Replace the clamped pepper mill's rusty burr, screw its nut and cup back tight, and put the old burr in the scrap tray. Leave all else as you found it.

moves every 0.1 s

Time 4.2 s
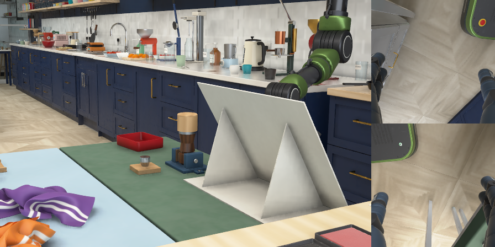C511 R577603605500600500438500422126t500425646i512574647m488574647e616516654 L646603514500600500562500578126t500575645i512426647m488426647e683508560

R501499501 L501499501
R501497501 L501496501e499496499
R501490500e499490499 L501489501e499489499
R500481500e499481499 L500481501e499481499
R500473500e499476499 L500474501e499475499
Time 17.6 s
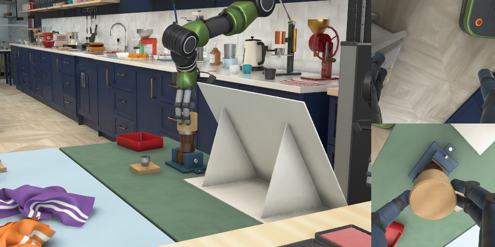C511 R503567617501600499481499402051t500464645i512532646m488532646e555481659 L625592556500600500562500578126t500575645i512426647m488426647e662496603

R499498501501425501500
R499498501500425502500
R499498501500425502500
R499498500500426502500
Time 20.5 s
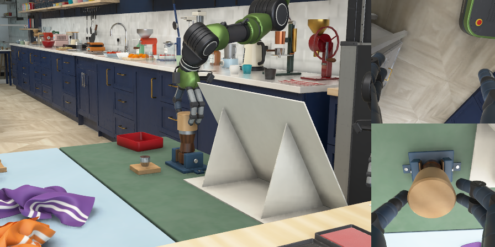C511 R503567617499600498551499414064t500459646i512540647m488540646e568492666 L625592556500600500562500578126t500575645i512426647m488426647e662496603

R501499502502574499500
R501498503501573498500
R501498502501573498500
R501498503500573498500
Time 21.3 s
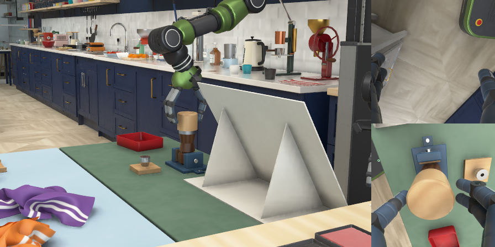C511 R502567617499600500410499455064t500459646i512540647m488540646e549478661 L625592556500600500562500578126t500575645i512426647m488426647e662496603

R502499501499574499500
R502499502499574499500
R502499501499573499500
R502499501498573500500
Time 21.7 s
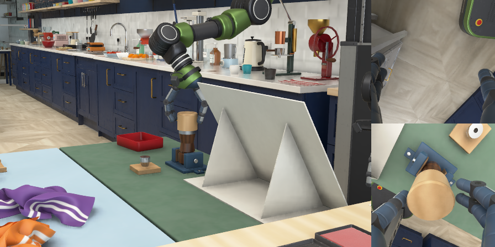C511 R502567617500600502411499545064t500459646i512540647m488540646e554487671 L625592556500600500562500578126t500575645i512426647m488426647e662496603

R502499501498573500500
R502499501498574500500
R502499501498574500500
R502499500499573501500
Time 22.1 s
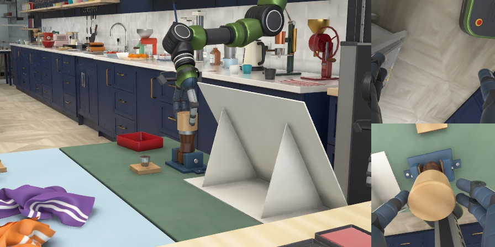C511 R502567618501600501473499596064t500459646i512540647m488540646e567496681 L625592556500600500562500578126t500575645i512426647m488426647e662496603

R502499500499573501500
R501499499499570502500
R501499499499567502500
R500498499499552502500
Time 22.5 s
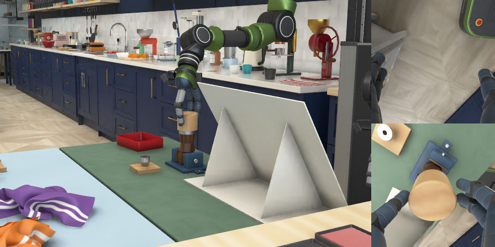C511 R503567618502600501549498587064t500459646i512540647m488540646e577501686 L625592556500600500562500578126t500575645i512426647m488426647e662496603

R500498499499532502500
hold
hold
R501499501500501501500
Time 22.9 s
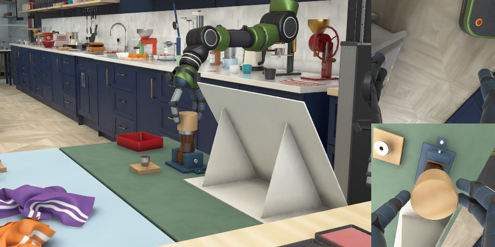C511 R503567617500600500565500576064t500459646i512540647m488540646e580502686 L625592556500600500562500578126t500575645i512426647m488426647e662496603

hold
hold
Rt500505500i500495500m500495500
hold
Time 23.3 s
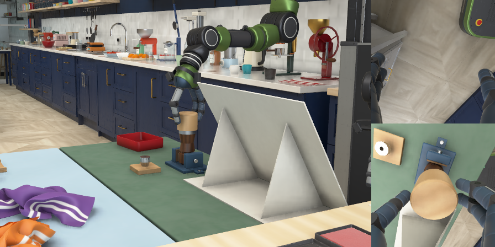C511 R503567617500600500565500576060t500461646i512538647m488538646e580502686 L625592556500600500562500578126t500575645i512426647m488426647e662496603

Rt500505500i500495500m500495500
Rt500505500i500495500m500495500
Rt500505500i500495500m500500501
Rt500501500i500499500m500499500
Rt500509498i500493499m500492499
Rt500518495i500487497m500485497
R501500501500498500500t500523493i500482496m500482496
R501499501500488500500
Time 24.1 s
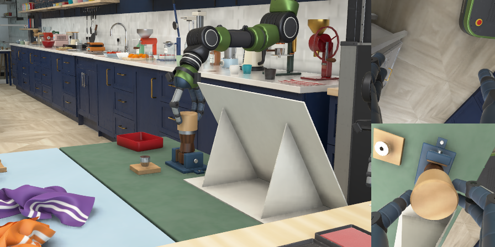C511 R503567617500600500565500576051t500467645i512534647m488535647e580502686 L625592556500600500562500578126t500575645i512426647m488426647e662496603

R501499501500475500500t500522494i500481496m500481496
R501499502500457500500
R501499502500443500500
R501499501499433500500
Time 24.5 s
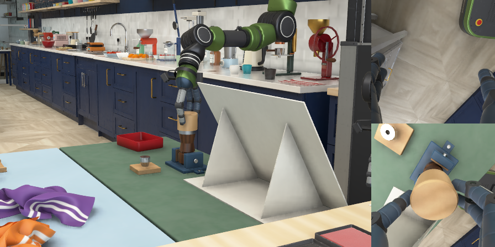C511 R503567617500600501531499595050t500466645i512533647m488534647e577501685 L625592556500600500562500578126t500575645i512426647m488426647e662496603

R500499501499428500500
R500499501499426499500
R500499501499426499500
R500499501500426499500
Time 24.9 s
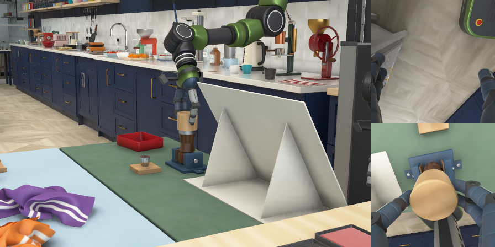C511 R503567617499600501453499588050t500466645i512533647m488534646e566496680 L625592556500600500562500578126t500575645i512426647m488426647e662496603

R499499501500426499500
R499499501500426499500
R499499501500426499500
R499499501500426499500i500484496m500483496
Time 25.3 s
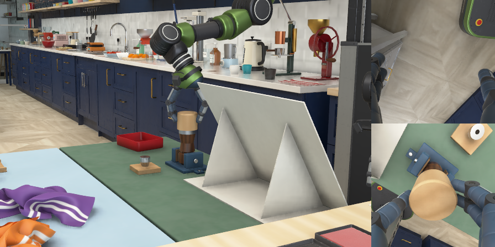C511 R503567617499600500403499525050t500465645i512532646m488533646e554486670 L625592556500600500562500578126t500575645i512426647m488426647e662496603

R500499501501426499500
R500498501501426500500
R500498501501426500500
R500498501501425500500
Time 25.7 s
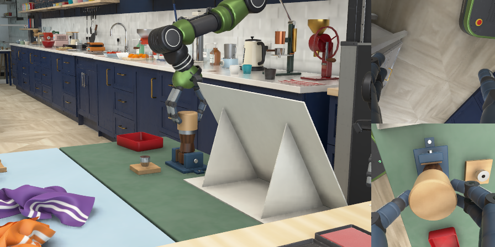C511 R503567617500600499416500446050t500465645i512532646m488532646e549478660 L625592556500600500562500578126t500575645i512426647m488426647e662496603

R499498501501425501500
R499499501501426501500
R499499501501426501500
R499499500501426501500
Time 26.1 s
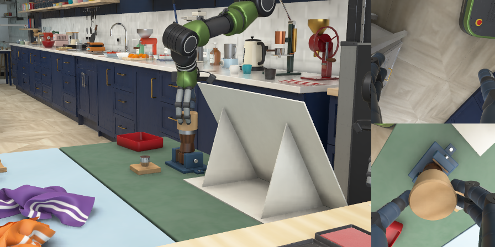C511 R503566617501600499483499401050t500465645i512532646m488532646e557482659 L625592556500600500562500578126t500575645i512426647m488426647e662496603

R499499500500426501500
R499499500500425502500
R499499500500425502500
R500499500500425502500
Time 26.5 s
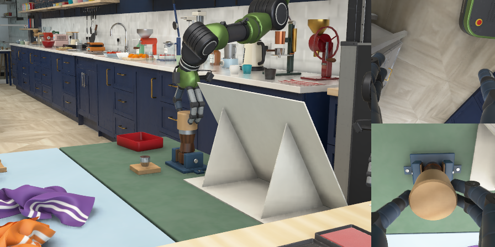C511 R503566617501600500562499421050t500465645i512532646m488533646e569493667 L625592557500600500562500578126t500575645i512426647m488426647e662496603

R500499500499426501500
R500499500499426501500
R500499500499426501500
R500498500499429502500
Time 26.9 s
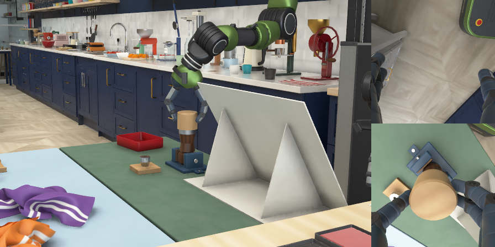C511 R503566617502600501598498482050t500465645i512532646m488533646e578499679 L625592556500600500562500578126t500575645i512426647m488426647e662496603

R500498500498432501500
R499498500498449501500
R499498500498470501500
hold
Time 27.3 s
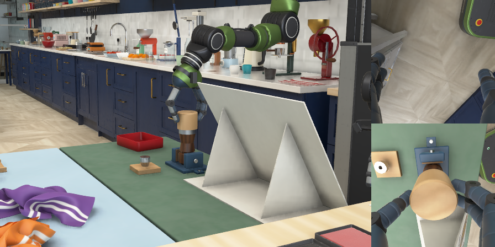C511 R503566617500600500585499552050t500466645i512533646m488534646e581502685 L625592556500600500562500578126t500575645i512426647m488426647e662496603

R500499500499496501500
hold
hold
hold
R501499500500502500500t500515497i500488498m500488498
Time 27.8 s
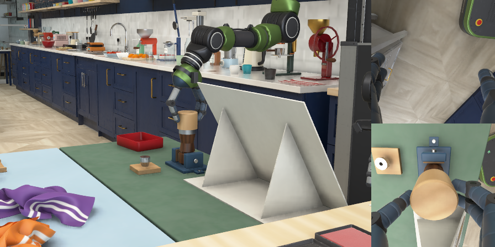C511 R503566617500600500583500555050t500466645i512533646m488534646e581502685 L625592556500600500562500578126t500575645i512426647m488426647e662496603

R501499500500505500500t500503500i500497500m500497500
R501499500500515500500t500499500i500501500m500501500
R501499501500526500500t500498500i500502500m500502500
R501500501500542500500t500497500i500503500m500503500
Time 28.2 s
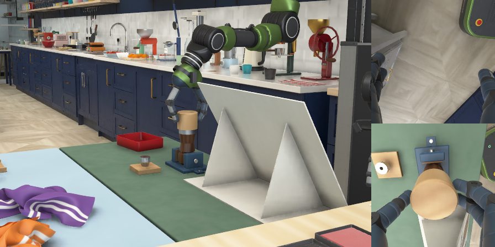C511 R503566617500600500590500544054t500464645i512535647m488536647e581501685 L625592556500600500562500578126t500575645i512426647m488426647e662496603

R501500501500555500500t500495500i500505500m500504500
R501500500500565500500t500495500
R500499500501571501500t500496500
R500499500501573501500t500498500i500501500
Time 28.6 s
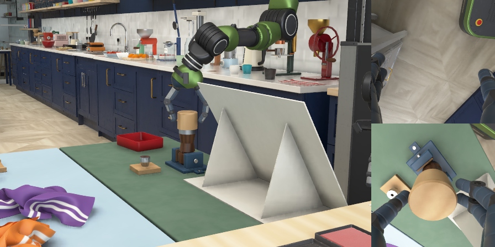C511 R503566617501600499598499479063t500459645i512540647m488539647e577499678 L625592556500600500562500578126t500575645i512426647m488426647e662496603

R500498500501574501500
R500498501501573500500
R500498501501573500500
R500499502501573499500
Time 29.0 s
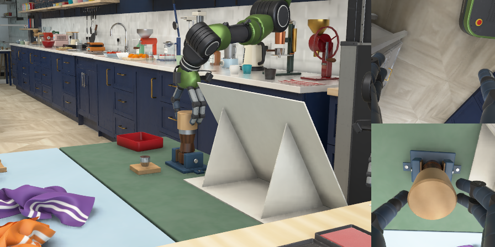C511 R503566617500600499560499420064t500458645i512540647m488540647e568492666 L625592556500600500562500578126t500575645i512426647m488426647e662496603

R500499502501574499500
R501499502501574499500
R501498502501573499500
R502498502500573499500
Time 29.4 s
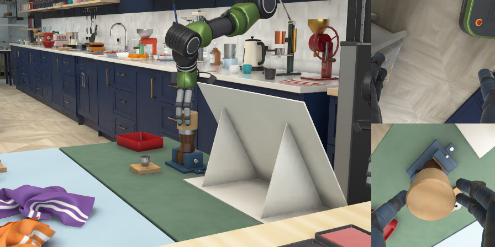C511 R502567617499600499481499402064t500458645i512540647m488540647e556481658 L625592556500600500562500578126t500575645i512426647m488426647e662496603

R502498502500573498500
R502498502499573498500
R501498502499574499500
R502499502499574499500
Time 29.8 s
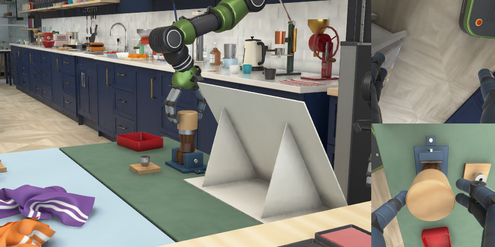C511 R502567617499600501410499456064t500458645i512540647m488540647e549478661 L625592556500600500562500578126t500575645i512426647m488426647e662496603

R502499502499574499500
R502499501498573499500
R502499501498573500500
R502499500498573500500
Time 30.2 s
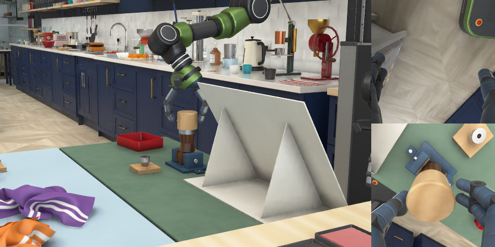C511 R502567617499600501407499536064t500458645i512540647m488540647e555487671 L625592556500600500562500578126t500575645i512426647m488426647e662496603

R502499500498574500500
R502499500498574500500
R502499500498574500500
R502499500499573501500
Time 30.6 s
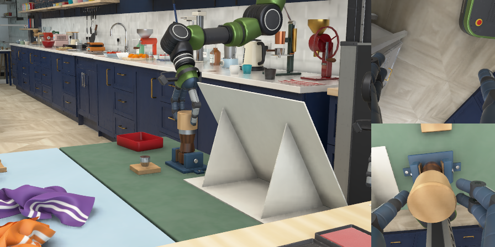C511 R502567618501600501463499593064t500458645i512540647m488540647e567496681 L625592556500600500562500578126t500575645i512426647m488426647e662496603

R502499500499573501500
R501499500499570502500
R501498499499567502500
R500498498498553502500
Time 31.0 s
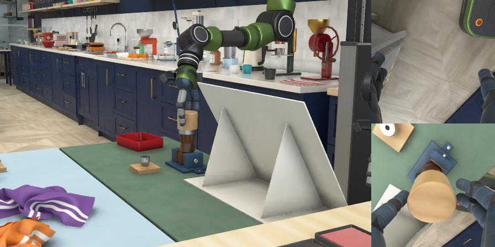C511 R503567618502600502541498591064t500458645i512540647m488540647e577501686 L625592556500600500562500578126t500575645i512426647m488426647e662496603

R500498498498532502500
hold
hold
R500499501500501501500
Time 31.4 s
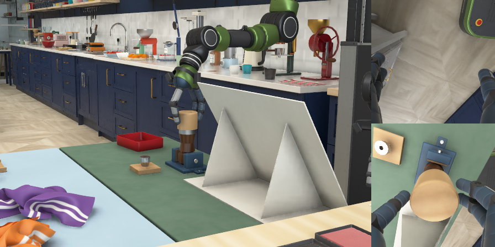C511 R503567617501600500564500576064t500458645i512540647m488540647e580502686 L625592556500600500562500578126t500575645i512426647m488426647e662496603

hold
R501499501
hold
Rt500505500i500495500m500495500
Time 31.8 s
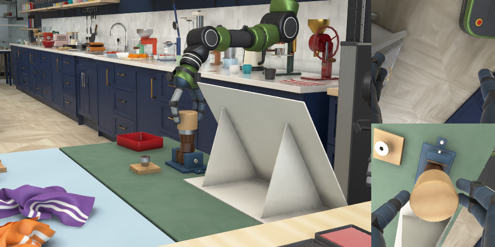C511 R503567617500600500565500576064t500458645i512540647m488540647e580502686 L625592556500600500562500578126t500575645i512426647m488426647e662496603

hold
Rt500505500i500495500m500495500
Rt500505500i500495500m500495500
Rt500505500i500495500m500499500
Rt500501500i500499500
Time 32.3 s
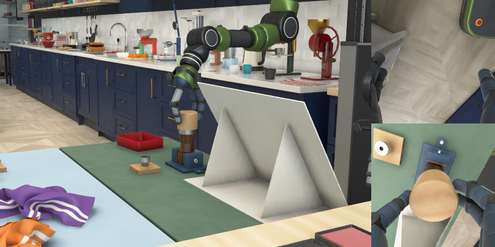C511 R503567617500600500565500576054t500464645i512535647m488535647e580502686 L625592556500600500562500578126t500575645i512426647m488426647e662496603

Rt500508499i500494499m500493499
Rt500517496i500487497m500486497
R500499501500498500500t500522494i500482496m500482496
R501499501500488500500
R501499501500476500500t500522494i500481496m500481496
R501499501500462500500
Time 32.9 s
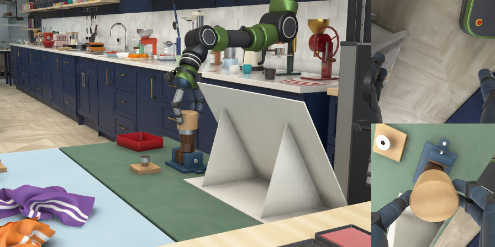C511 R503567617500600500553500585050t500467645i512533646m488534646e579501686 L625592556500600500562500578126t500575645i512426647m488426647e662496603

R501499501500452500500i500482496
R501499501500446500500
R500499501499444500500
R500499501499444500500
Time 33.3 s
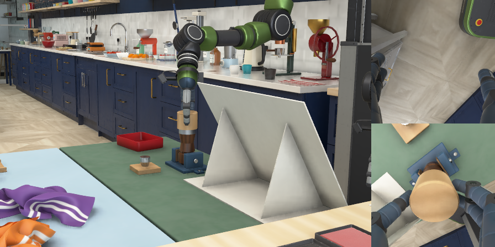C511 R503567617500600501504499600050t500466645i512533646m488534646e574500684 L625592556500600500562500578126t500575645i512426647m488426647e662496603

R500499501499445499500
R500498501500449499500
R500498501500456499500
R500498501500467500500
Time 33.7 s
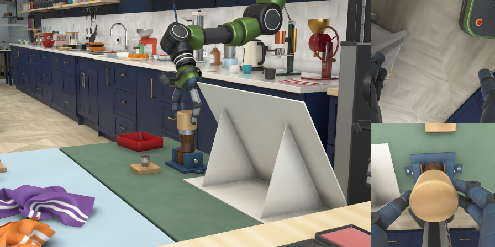C511 R503567617500600500445500583050t500466645i512533646m488534646e565495680 L625592556500600500562500578126t500575645i512426647m488426647e662496603

R500498501500477500500
R500496502
R500495501
R500495502
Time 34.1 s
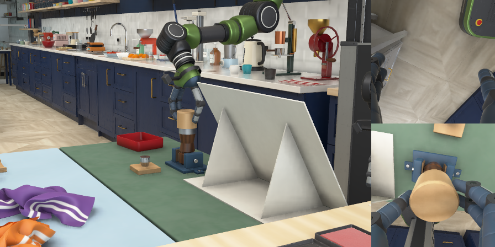C511 R503566617500600500433500574050t500467645i512533646m488534646e562493678 L625592556500600500562500578126t500575645i512426647m488426647e662496603

hold
hold
hold
R501498500
R501492500
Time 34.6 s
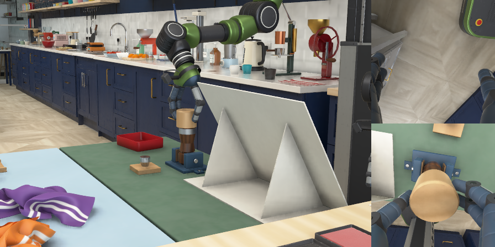C511 R502565617500600500433500574050t500467645i512533646m488534646e562493678 L625592556500600500562500578126t500575645i512426647m488426647e662496603

R501484500
R501477501500505500500
R500473503500510500500
R493474511500516500500
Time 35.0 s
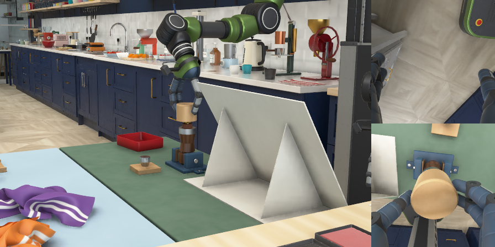C511 R502559618500600500438500578050t500467645i512533646m488534646e563494679 L625592556500600500562500578126t500575645i512426647m488426647e662496603

R483478522500519500500
R472489535500521500500
R464502544500523500500
R463521545500524500500
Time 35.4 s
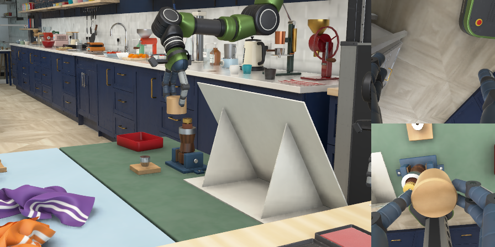C511 R493556628500600500458500591050t500467645i512533646m488534646e563495683 L625592556500600500562500578126t500575645i512426647m488426647e662496603

R466537542500525500500
R472549535500526500500
R477555530500527501500
R482556524500527501500
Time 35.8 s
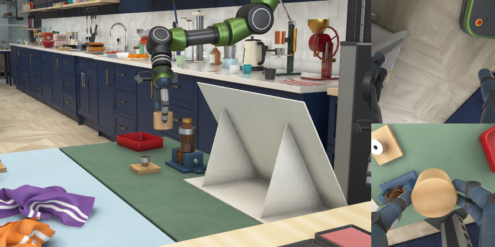C511 R483571640501600500486501599050t500467645i512533646m488534646e560495687 L625592556500600500562500578126t500575645i512426647m488426647e662496603

R487554519501527501500
R492549512501526501500
R496544507500525501500
R499538504500523501500
